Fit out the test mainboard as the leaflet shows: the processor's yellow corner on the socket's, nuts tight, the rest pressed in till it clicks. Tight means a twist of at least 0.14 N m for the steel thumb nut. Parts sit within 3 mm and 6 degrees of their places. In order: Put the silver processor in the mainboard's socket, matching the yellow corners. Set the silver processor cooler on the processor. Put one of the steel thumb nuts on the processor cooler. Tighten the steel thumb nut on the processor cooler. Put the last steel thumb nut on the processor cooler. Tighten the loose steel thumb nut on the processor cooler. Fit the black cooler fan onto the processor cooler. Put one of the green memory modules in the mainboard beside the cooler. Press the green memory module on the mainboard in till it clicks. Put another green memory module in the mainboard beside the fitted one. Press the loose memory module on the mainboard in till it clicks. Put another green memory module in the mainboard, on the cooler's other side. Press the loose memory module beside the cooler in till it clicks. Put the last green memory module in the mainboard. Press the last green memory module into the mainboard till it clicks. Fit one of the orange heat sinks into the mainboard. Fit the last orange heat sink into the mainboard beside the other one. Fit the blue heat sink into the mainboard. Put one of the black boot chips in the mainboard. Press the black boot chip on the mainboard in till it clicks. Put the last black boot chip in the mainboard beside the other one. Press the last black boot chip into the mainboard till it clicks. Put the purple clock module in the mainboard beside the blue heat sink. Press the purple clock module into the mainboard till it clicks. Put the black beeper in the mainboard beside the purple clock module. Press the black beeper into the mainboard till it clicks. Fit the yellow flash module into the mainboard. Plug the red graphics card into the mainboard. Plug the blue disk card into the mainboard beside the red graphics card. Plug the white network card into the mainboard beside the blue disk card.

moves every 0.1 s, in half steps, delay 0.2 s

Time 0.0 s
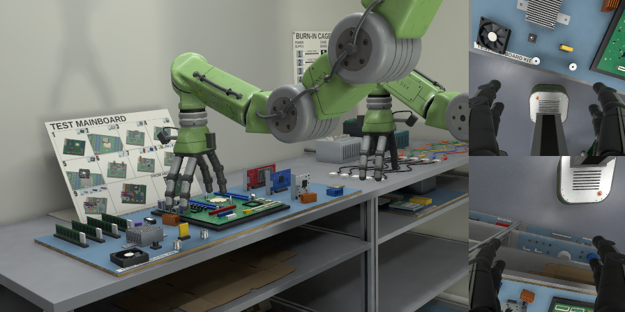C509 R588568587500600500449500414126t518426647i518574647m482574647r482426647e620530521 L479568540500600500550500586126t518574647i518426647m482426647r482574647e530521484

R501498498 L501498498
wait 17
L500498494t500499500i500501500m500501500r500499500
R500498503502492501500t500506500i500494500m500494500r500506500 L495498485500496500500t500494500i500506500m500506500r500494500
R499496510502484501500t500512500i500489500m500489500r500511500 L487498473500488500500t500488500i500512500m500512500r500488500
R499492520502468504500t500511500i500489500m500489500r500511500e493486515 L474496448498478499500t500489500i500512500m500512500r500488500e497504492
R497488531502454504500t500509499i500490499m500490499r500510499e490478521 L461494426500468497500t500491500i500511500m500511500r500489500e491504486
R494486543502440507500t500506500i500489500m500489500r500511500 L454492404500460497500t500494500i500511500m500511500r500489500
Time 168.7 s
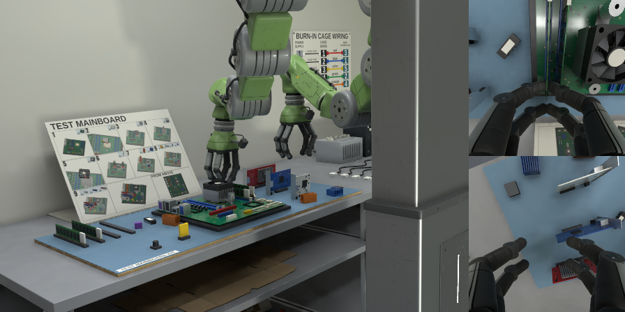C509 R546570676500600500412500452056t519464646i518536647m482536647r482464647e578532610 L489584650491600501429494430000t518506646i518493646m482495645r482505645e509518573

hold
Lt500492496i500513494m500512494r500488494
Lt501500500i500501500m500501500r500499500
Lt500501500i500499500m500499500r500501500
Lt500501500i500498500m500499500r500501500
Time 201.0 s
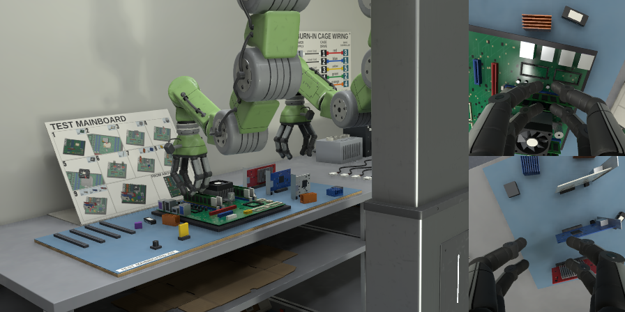C509 R546570676500600500412500452056t519464646i518536647m482536647r482464647e578532610 L470581612501600500421501562010t519513646i518487646m482487647r482513646e504536545

hold
hold
hold
L500500497t500496500i500505500m500505500r500496500
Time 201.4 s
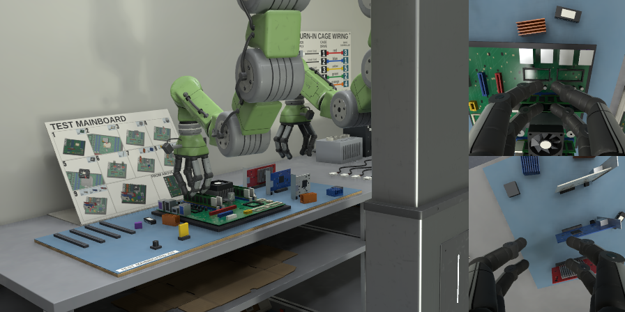C509 R546570676500600500412500452056t519464646i518536647m482536647r482464647e578532610 L471581611500600500430500571010t519513646i518487646m482487647r482513646e505536543

L500502497
L501508496t500496500i500505500m500506500r500496500
L501512496t500496500i500505500m500506500r500495500
L503516494t500496500i500505500m500504500r500495500
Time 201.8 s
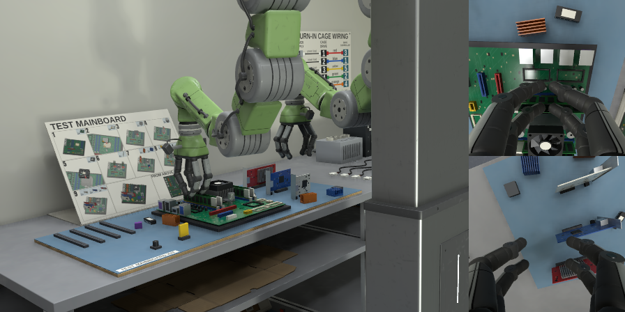C509 R546570676500600500412500452056t519464646i518536647m482536647r482464647e578532610 L471581611500600500430500571003t519509646i518491647m482491647r482510646e505536543

L501520493499500501500t500496500
L500526492t500496499i500507497m500506498r500494498
L500530492t500496498r500494498
hold
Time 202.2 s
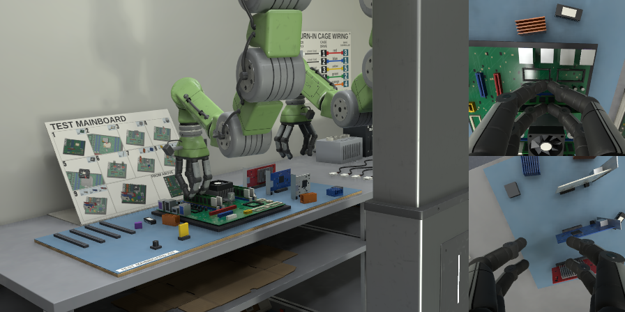C509 R547570675500600500412500452056t519464646i518536647m482536647r482464647e578532610 L472582611500600501430499571000t519506647i518493647m482495646r482507646e505536543

hold
hold
L501514496t500499499i500503498m500503499r500497499
L500502497t500511501i500490501m500490502r500510502
L500492497497496500500t500522500i500475500m500475501r500523501
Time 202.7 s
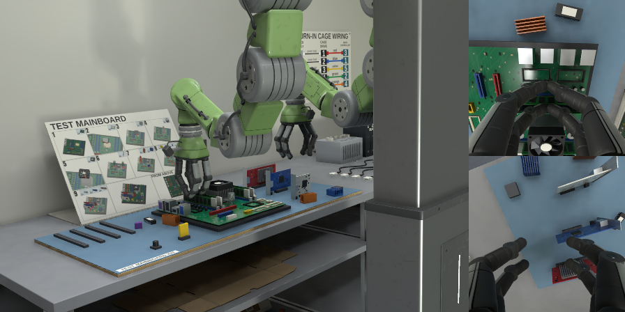C509 R547570675500600500412500452056t519464646i518536647m482536647r482464647e578532610 L472582611500600502430499571000t519506647i518494647m482495646r482507646e505537542

L498484496500488500500t500527500i500471500m500470501r500528501
L495480485501468499500m500474500r500524500
L491480475506448497500m500487500r500512500
L487486471507430496500m500496500r500504500
